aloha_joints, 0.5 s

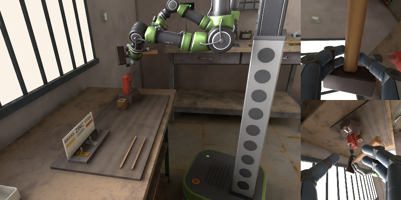R joints -14 -1 120 11 -70 -137, 507 -11 1114, 7 63 -77, -97 21 8, 40, tips 0 -29 145, 12 28 147, -12 27 146. L joints 17 -11 112 28 -82 -56, 533 193 1066, 75 -60 -27, -20 19 -96, 20, tips 0 20 144, 12 -17 146, -12 -17 146. Torso joints 796. Base. Camera -143 1094 1300, 48 -77 -42, -86 -51 -6
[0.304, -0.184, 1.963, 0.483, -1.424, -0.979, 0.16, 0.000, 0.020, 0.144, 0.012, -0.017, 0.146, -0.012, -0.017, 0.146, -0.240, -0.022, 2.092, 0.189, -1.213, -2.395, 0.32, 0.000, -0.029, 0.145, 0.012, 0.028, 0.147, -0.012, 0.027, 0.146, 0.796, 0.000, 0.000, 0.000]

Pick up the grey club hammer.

[0.082, -0.348, 1.951, 0.428, -0.822, -0.625, 0.04, 0.000, -0.012, 0.128, 0.012, 0.008, 0.135, -0.012, 0.005, 0.135, -0.240, -0.023, 2.093, 0.189, -1.212, -2.395, 0.31, 0.000, -0.029, 0.145, 0.012, 0.028, 0.147, -0.012, 0.028, 0.146, 0.796, 0.000, 0.000, 0.000]
